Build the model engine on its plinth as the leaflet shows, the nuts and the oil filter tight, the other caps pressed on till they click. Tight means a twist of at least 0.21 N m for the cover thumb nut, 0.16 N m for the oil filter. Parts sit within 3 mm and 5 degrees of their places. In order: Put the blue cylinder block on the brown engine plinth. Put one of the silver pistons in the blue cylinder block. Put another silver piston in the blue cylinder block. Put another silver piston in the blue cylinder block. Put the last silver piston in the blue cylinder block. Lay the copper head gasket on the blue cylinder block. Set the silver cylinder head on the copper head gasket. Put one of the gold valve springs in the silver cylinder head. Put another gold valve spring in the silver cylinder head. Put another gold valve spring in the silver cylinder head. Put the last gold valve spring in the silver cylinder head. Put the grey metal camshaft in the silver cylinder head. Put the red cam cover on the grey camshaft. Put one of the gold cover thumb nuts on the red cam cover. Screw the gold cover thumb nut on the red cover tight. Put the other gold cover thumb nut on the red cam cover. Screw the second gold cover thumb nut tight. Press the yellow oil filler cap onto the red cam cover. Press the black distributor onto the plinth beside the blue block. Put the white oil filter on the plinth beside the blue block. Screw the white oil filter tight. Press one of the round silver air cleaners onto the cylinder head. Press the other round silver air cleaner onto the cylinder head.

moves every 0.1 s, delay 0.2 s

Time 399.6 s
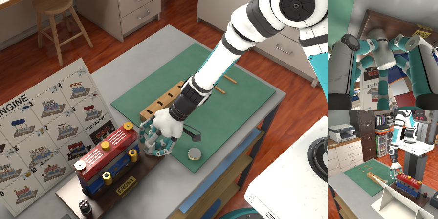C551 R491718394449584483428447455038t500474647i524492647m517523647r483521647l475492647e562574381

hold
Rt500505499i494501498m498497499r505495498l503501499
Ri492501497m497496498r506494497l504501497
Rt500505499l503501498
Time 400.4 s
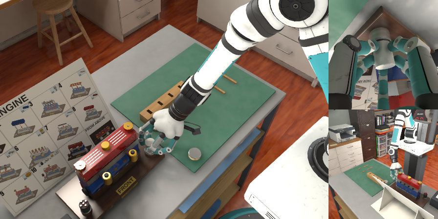C551 R491718394448584483423446467036t500475647i523493647m517521646r485521647l479494646e562574381

R501498499473544491500
R501498499473543491500i495503497m495498498r501495498l503499499
R501499500472543492500
R501499500472544492500i495505498r501497499l504496499
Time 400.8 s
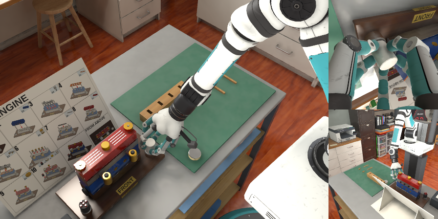C551 R491718394449584483419459542035t500475647i523492647m518522646r486518646l477496646e562574380

R501500500472544491500r501499500l506496499
R501500499472544491500m494497498l506495499
R500500499473544492500i492505496m496496498
R500499499473544492500m499497499
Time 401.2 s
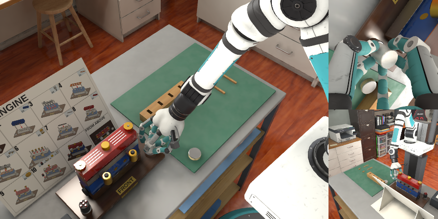C551 R491718394449584483455491589033t500476647i526492649m514522646r486518646l476496646e562574381

R501498500472544492500m501498500
R501499500472544492500i491504495r501497499
R501499500473544492500l507500498
R501499500473543492500i491504496r501495499
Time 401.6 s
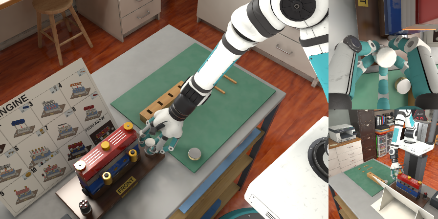C551 R491718394449584483520531593033t500476647i525493648m514520645r486521647l478491646e562574381

R501499500473543492500r501494498l504502498
R501499500472544491500
R501499500472544491500
R501499501473544492500
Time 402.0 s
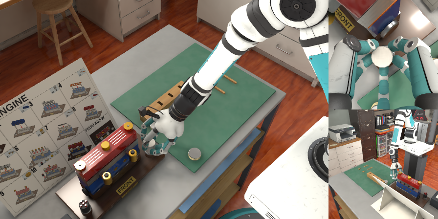C551 R491718393449584482577554535035t500474648i523495647m515520645r485521647l479492646e562574380

R502499501473544492500t500506497i494501498r501495498l503502499
R502499500473544491500i496501499m498498499l504501499
R502499500472544491500
R502498499473544491500t500504498i497502499m496498499r502497499l507499497
